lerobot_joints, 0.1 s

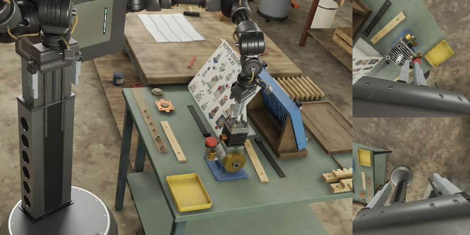R joints -29 147 45 97 -83 47 136, 477 -352 1391, 0 0 -100, 0 -100 0, 110. L joints 104 39 -117 83 -73 13 141, 581 371 1096, 0 0 -100, 14 -99 0, 12. Torso joints 888. Base. Camera 1392 -956 2086, -52 63 -57, 69 71 15
{"right_j1.pos": -28.6, "right_j2.pos": 146.5, "right_j3.pos": 45.1, "right_j4.pos": 97.2, "right_j5.pos": -82.7, "right_j6.pos": 46.6, "right_j7.pos": 136.4, "right_grip.pos": 100, "left_j1.pos": 104.4, "left_j2.pos": 39.4, "left_j3.pos": -116.8, "left_j4.pos": 83.3, "left_j5.pos": -73.5, "left_j6.pos": 13.0, "left_j7.pos": 141.3, "left_grip.pos": 11, "t1.pos": 887.6, "forward.pos": 0.0, "left.pos": 0.0, "turn_left.pos": 0.0}

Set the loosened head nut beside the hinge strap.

{"right_j1.pos": -28.7, "right_j2.pos": 146.6, "right_j3.pos": 45.2, "right_j4.pos": 97.2, "right_j5.pos": -82.7, "right_j6.pos": 46.7, "right_j7.pos": 136.6, "right_grip.pos": 100, "left_j1.pos": 109.4, "left_j2.pos": 41.8, "left_j3.pos": -120.8, "left_j4.pos": 89.1, "left_j5.pos": -72.2, "left_j6.pos": 14.7, "left_j7.pos": 137.2, "left_grip.pos": 0, "t1.pos": 887.7, "forward.pos": 0.1, "left.pos": 0.0, "turn_left.pos": 0.0}
